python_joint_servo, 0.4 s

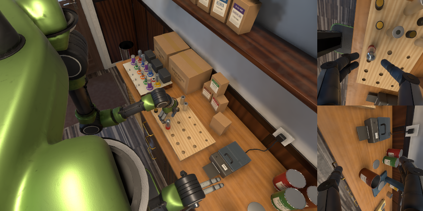R joints 5 -29 141 0 -109 0, 361 -248 207, 68 -7 -73, 73 -8 68, 126, tips 0 -75 146, 12 74 147, -12 74 147. L joints -12 -14 121 -13 -73 -160, 417 170 139, -6 -1 -100, 99 15 -6, 50, tips 0 34 145, 12 -33 146, -12 -34 146. Torso joints 781. Base. Camera 143 -291 996, 25 53 -81, 90 -44 -2
right.servo_j([0.096, -0.510, 2.458, 0.001, -1.899, 0.007])
right.gripper.move(0.126)
right.move_thumb(0.000, -0.075, 0.146)
right.move_index(0.012, 0.074, 0.147)
right.move_middle(-0.012, 0.074, 0.147)
left.servo_j([-0.208, -0.239, 2.114, -0.218, -1.274, -2.788])
left.gripper.move(0.050)
left.move_thumb(0.000, 0.034, 0.145)
left.move_index(0.012, -0.033, 0.146)
left.move_middle(-0.012, -0.034, 0.146)
torso.move(0.781)
base.move(0.000, 0.000, 0.000)

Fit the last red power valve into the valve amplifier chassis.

left.servo_j([-0.203, -0.247, 2.024, -0.223, -1.178, -2.770])
left.gripper.move(0.035)
left.move_thumb(0.000, 0.025, 0.145)
left.move_index(0.012, -0.025, 0.146)
left.move_middle(-0.012, -0.027, 0.146)
